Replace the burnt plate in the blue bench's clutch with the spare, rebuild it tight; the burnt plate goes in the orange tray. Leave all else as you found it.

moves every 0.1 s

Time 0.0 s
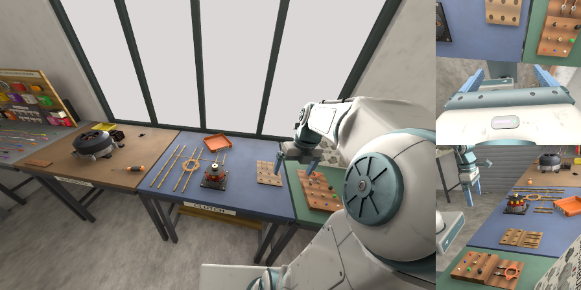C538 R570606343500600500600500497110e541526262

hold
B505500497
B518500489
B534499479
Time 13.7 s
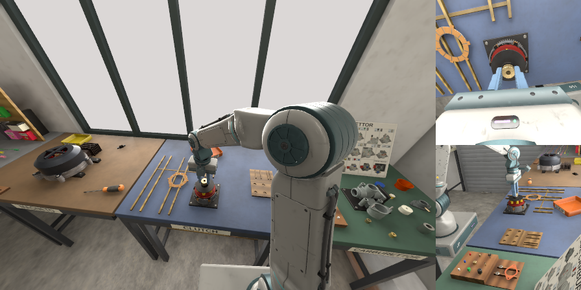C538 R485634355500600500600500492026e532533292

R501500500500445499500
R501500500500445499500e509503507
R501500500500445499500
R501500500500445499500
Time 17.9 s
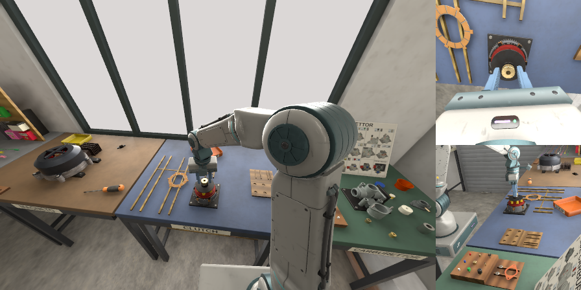C538 R485634355500600500600500497037e532533292

R500500500500555500500
R500500500500555500500
R500500500501555501500
R500500500501555500500
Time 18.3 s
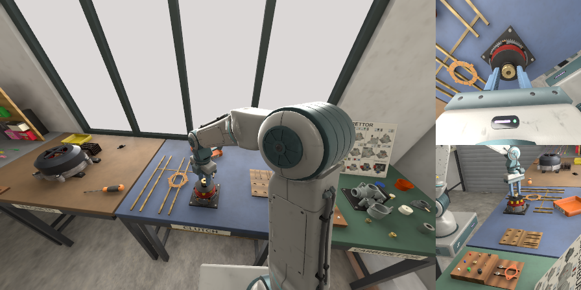C538 R485634355500600500565500424037e530532291

R500500500500555500500
R500500500500555500500
R501499500500555500500
R500499499500553500500
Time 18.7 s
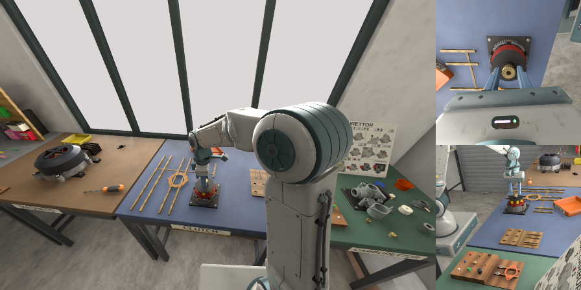C538 R485633355500600500488500401037e528532289

R500500500500547500500
R500500500500538500500
R500500500501522500500
hold
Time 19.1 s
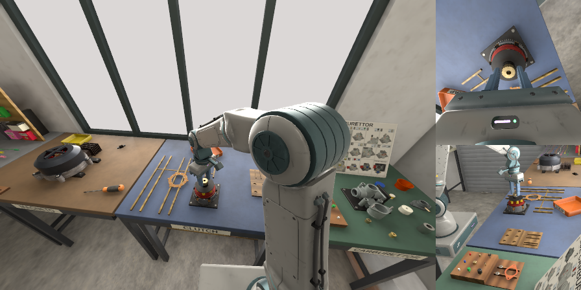C538 R485633355500600500438500422037e526532288

R501500500500501500500
hold
R500500500500497500479
R500500500500484500500
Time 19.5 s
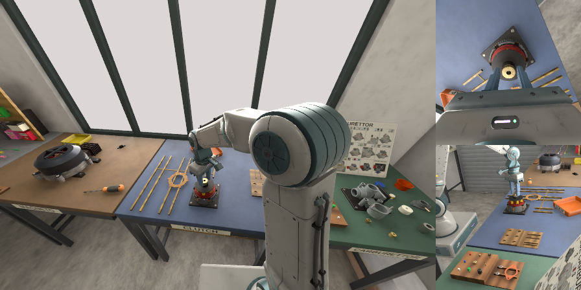C538 R485633355500600500438500421035e526532288

R500500500500469500500
R500500501500457500500
R500500500500449500500
R500500500500446500500
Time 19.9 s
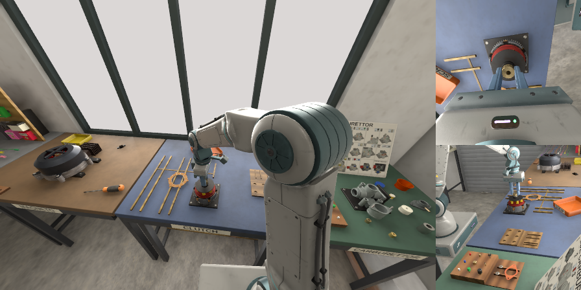C538 R485633355500600500483500401026e527532289

R500500500500445500500e508501505
R500500500500445500500
R500500500500445500500
R500500500500445500500
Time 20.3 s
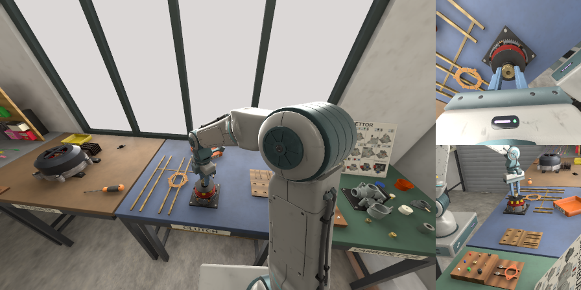C538 R485633355500600500561500421026e530532291

R500500500500445500500
R501500500500445499500
R501500500500445499500
R501500500500445499500
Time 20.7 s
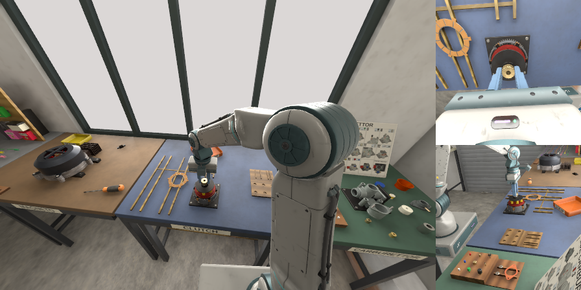C538 R485633355500600500600500502026e533533292

R501500500500445499500
R501500500500445499500e510502507
R501500500500445499500
R501500500500445499500
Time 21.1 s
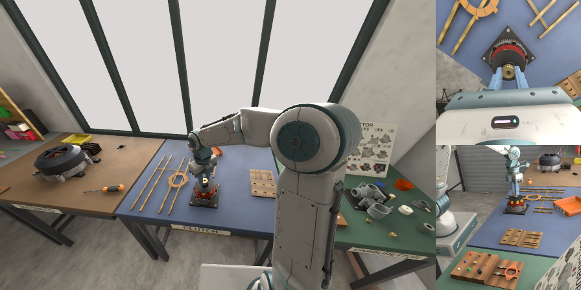C538 R485633355499600500566500575026e537533295

R501500500500445499500
R501500500500445499500
R501500500500445499500
R501500500500445499500
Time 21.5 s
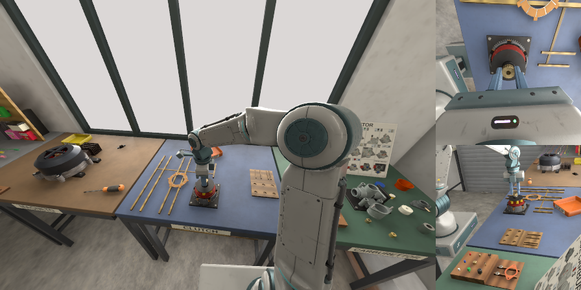C538 R485633355500600500489500599026e540535298

R501500500500445499500e515506512
R501500500500445499500
R501499501500445499500
R501499501500445499500
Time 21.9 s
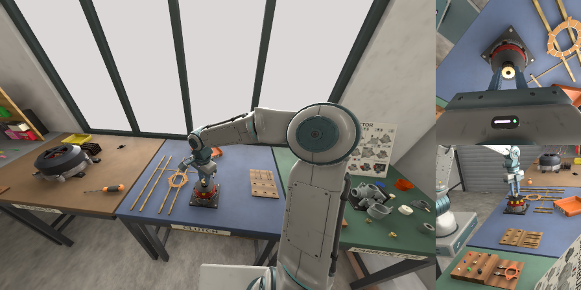C538 R485633355500600500419500559026e547538303

R501498501500446499500
R501498501500452499500
R501498501500462499500
R501498501500478499500
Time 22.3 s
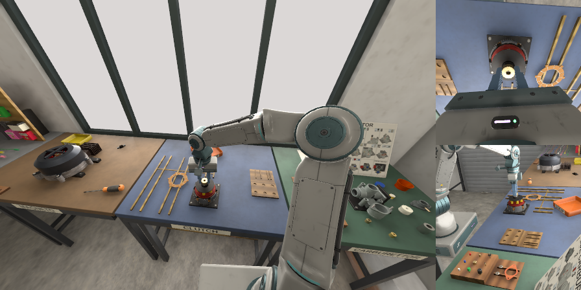C538 R485633355499600500400499492026e554542309

hold
hold
R500499501500516499511
R500500501500533500500
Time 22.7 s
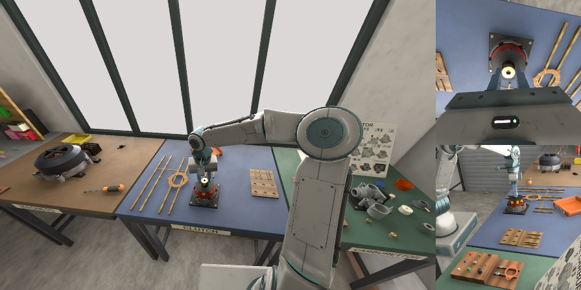C538 R485633355500600500400500494037e553542309

R500501500500545500500
R500501499500551499500
R500500500501554499500
R500500500501555500500
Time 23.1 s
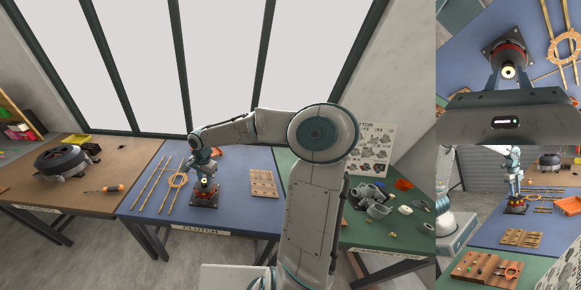C538 R485633355500600500422500563037e546537302

R500500499501555501500e488494489
R500500500500555500500
R500500500500555500500
R500499500500555500500
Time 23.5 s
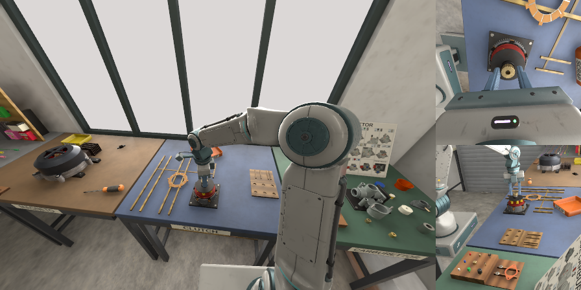C538 R485633355500600500494500600037e540535298

R501499500500555500500
R500500500500555500500
R500500500500555500500
R500499500501555500500
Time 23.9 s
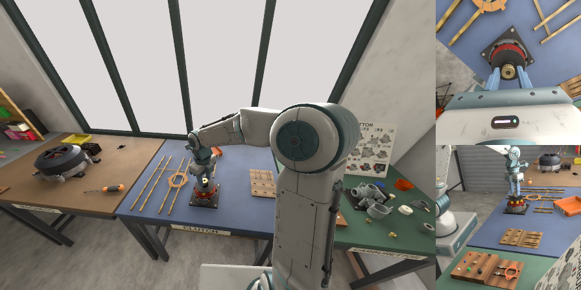C538 R485633355500600500570500572037e536533295

R500500500501555500500
R500500500500554500500
R501500500500554500500
R500500500500555500500
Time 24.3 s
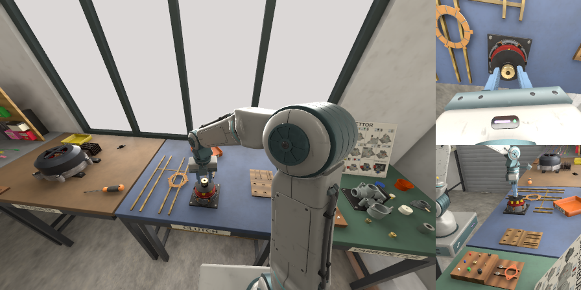C538 R485633355500600500600500497037e532533292

R500500500500555500500
R500500500500555500500
R500499500501555500500
R500499500501555500500
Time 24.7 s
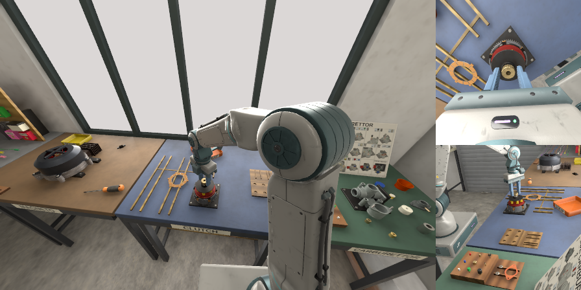C538 R485633355500600500565500424037e529532290

R500500500500555500500
R500500500500555500500
R500500500500555500500
R500500499501554500500
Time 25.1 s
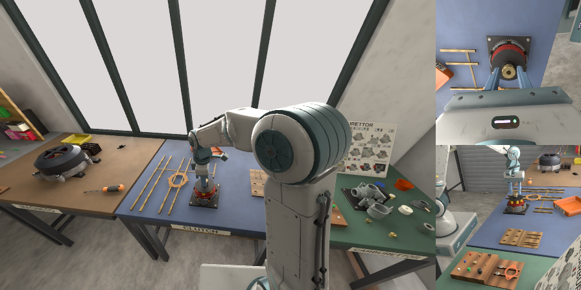C538 R485633355500600500488500401037e527532289

R500500500501547500500
R500500500500538500500
R501500500500522500500
hold
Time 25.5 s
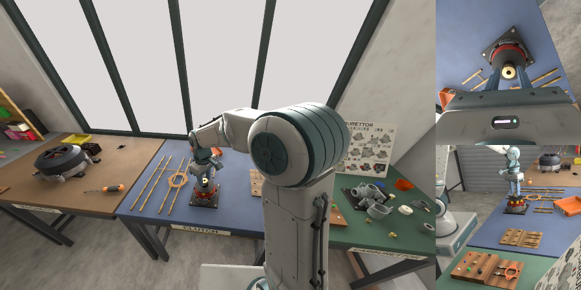C538 R485633355500600500438500422037e526532288

hold
hold
R500500500500485500479
R500500500500468500500e506500504
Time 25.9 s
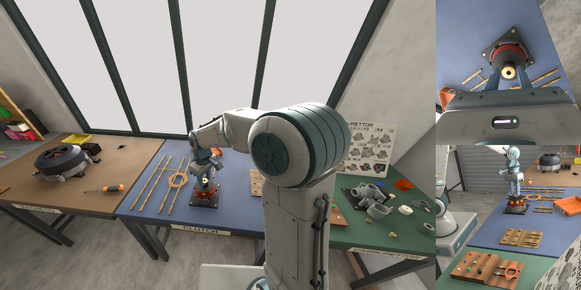C538 R485633355500600500439500420037e526532288

R500500500500456500500
R500500501500449500500
R500500501500445500500
R500500500499445500500
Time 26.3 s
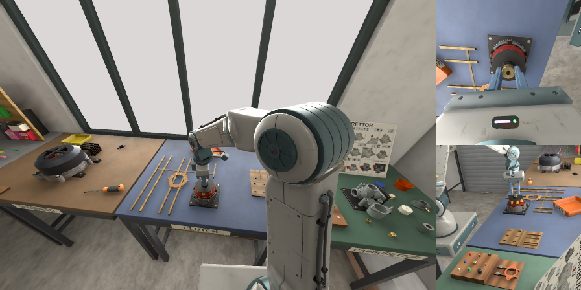C538 R485633355500600500504500400027e528532290

R500500500500445500500
R500500500500445500500
R500500500499445500500
R500500500499445500500
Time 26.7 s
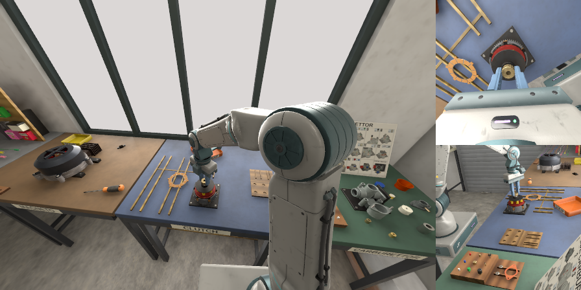C538 R485633355500600500582500443027e531532291

R500500500500445499500
R500500500500445499500
R501500500500445499500e509502506
R501500500500445499500
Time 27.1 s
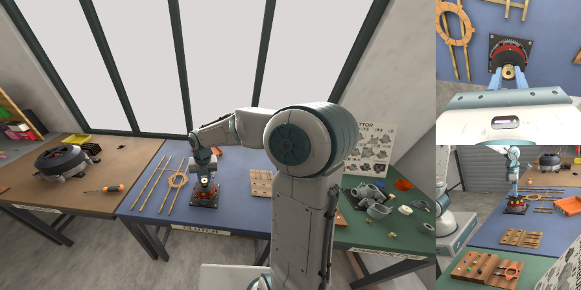C538 R485633355499600500597500523027e534533293

R501500500500445499500
R501500500500445499500
R501500500500445499500
R501500500500445499500
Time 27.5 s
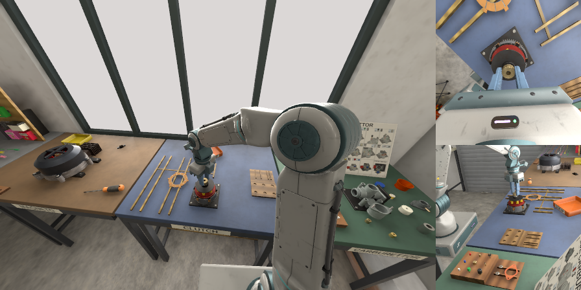C538 R485633355500600500549500587027e537534295

R501500500500445499500
R501500500500445500500e513504509
R501500500500445500500
R501500500500445500500
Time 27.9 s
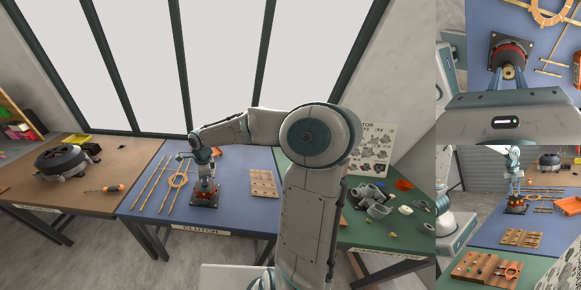C538 R485633355500600500469500595027e542535299

R501499501500445499500
R501499501500445499500
R501499501500445500500
R501498501500446499500e519511516
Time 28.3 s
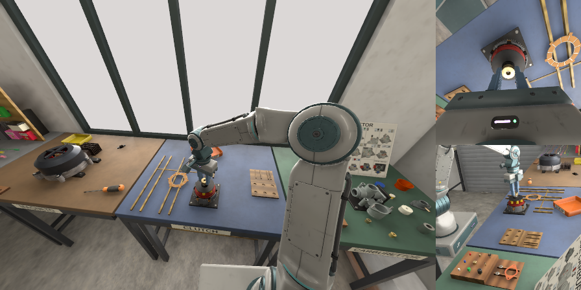C538 R485633355499600500409500541027e548538303

R501498501500453499500
R501498501500462500500
R500497501500478499500
hold
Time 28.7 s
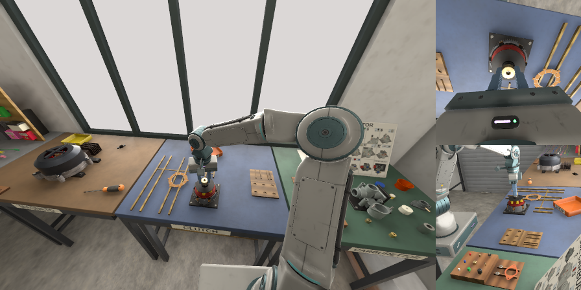C538 R485633355500600500401500488027e554542309

hold
R500499501501516500511
R500500501501532500500
R501501501501545500500
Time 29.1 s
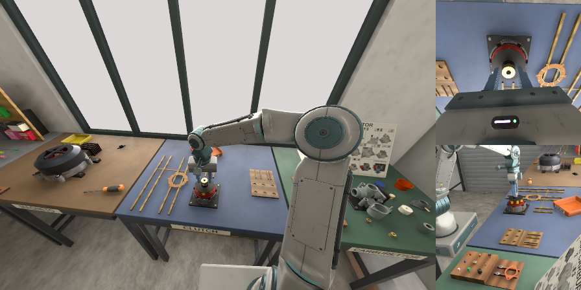C538 R485633355500600500400500508038e552540307

R500501500500552500500
R500500500500555500500
R500499500500555500500
R500499500501555500500
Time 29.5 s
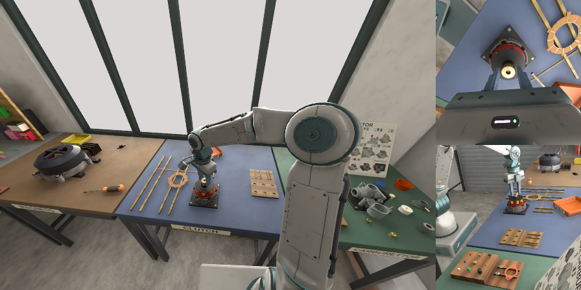C538 R485633355500600500437500578038e544536301

R500500500501555500500
R500500500500555500500
R500500500500555500500
R500499500500554500500
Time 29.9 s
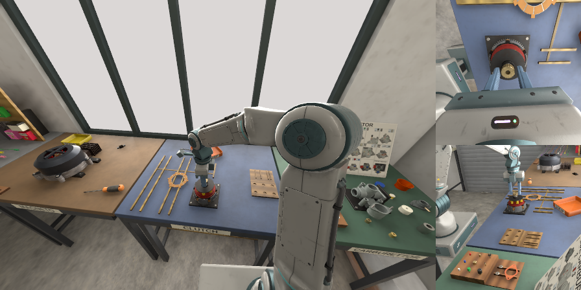C538 R485633355500600500515500599038e538534296

R500500500500554500500
R500500500500555500500
R500500500500555500500
R500499500501555500500
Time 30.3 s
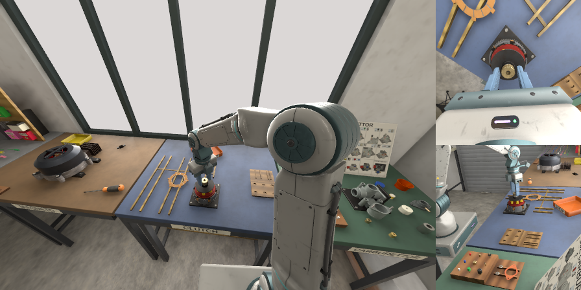C538 R485633355500600500583500556038e534533294

R500500500501555500500
R500500499500555500500
R500500500500555501500
R500500500500555500500
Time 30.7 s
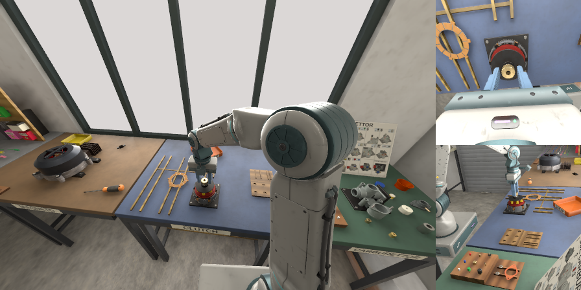C538 R485633355500600500597500476038e531532291

R501500500500555500500
R500500500500555500500
R500499500500555500500
R500499500500555500500
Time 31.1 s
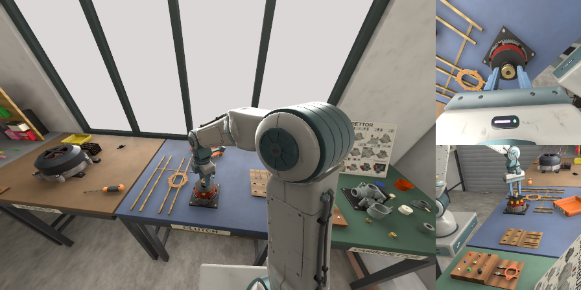C538 R485633355500600500548500412038e529532290

R500500500501555500500
R500500500501555500500
R500500500500553500500
R500500500500547500500e500500500
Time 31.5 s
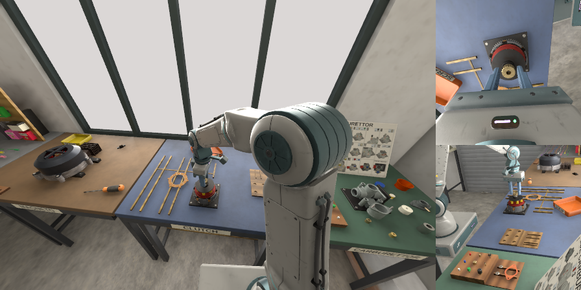C538 R485633355500600500478500402038e526532288

R500500500500538500500
R501500500500522500500
hold
hold
